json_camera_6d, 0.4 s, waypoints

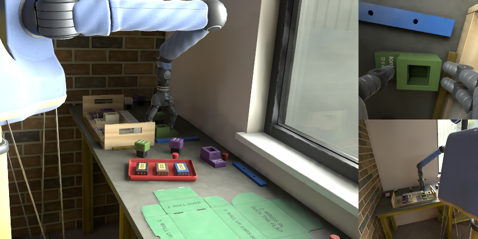R -91 33 2015, -7 96 28, -89 7 -45, 83, tips 0 -54 176, 15 52 178, -15 53 178. Base. Camera 1518, 6 -96 -28
{"arm": {"position": [-0.091, 0.033, 2.015], "rotation": [0.456, 0.279, -0.845, -0.888, 0.073, -0.454], "gripper": 0.083, "thumb": [0.000, -0.054, 0.176], "index": [0.015, 0.052, 0.178], "middle": [-0.015, 0.053, 0.178]}, "base": [0.000, 0.000, 0.000]}

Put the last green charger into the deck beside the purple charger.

{"arm": {"position": [-0.091, 0.033, 2.015], "rotation": [0.456, 0.279, -0.845, -0.888, 0.073, -0.455], "gripper": 0.065, "thumb": [0.000, -0.045, 0.176], "index": [0.015, 0.045, 0.178], "middle": [-0.015, 0.046, 0.178]}, "base": [0.000, 0.000, 0.000]}
